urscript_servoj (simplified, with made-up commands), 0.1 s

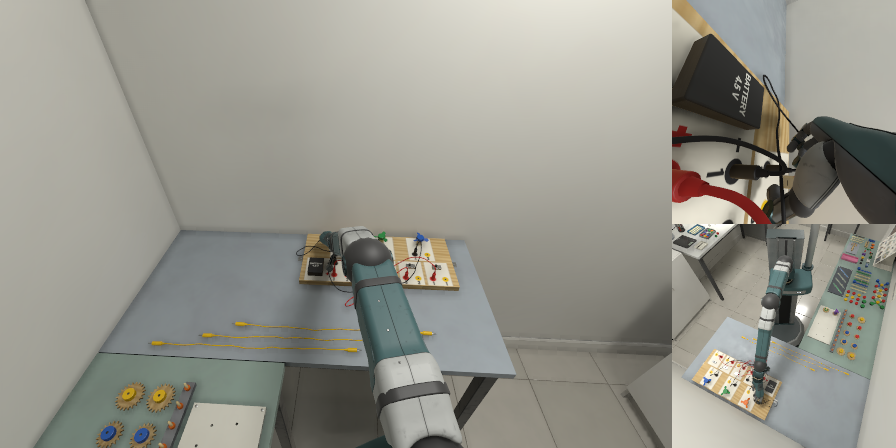R joints 12 78 54 -4 -45, 828 -181 42, 26 -49 -83, 92 38 7, 34, tips 15 13 110, 15 81 110, 6 44 75. Torso joints 710. Base. Camera 20 141 873, 72 -28 -63, -37 -93 0
servoj([0.2143, 1.3615, 0.9488, -0.0700, -0.7905])
rq_move(164)
set_thumb([0.015, 0.013, 0.110])
set_index([0.015, 0.081, 0.110])
set_middle([0.006, 0.044, 0.075])
set_torso([0.710])
set_base([0.000, 0.000, 0.0000])

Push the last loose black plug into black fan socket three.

servoj([0.2011, 1.2589, 1.0459, -0.0272, -0.6941])
rq_move(165)
set_thumb([0.016, 0.013, 0.109])
set_middle([0.006, 0.044, 0.077])
set_base([0.000, 0.000, 0.0001])
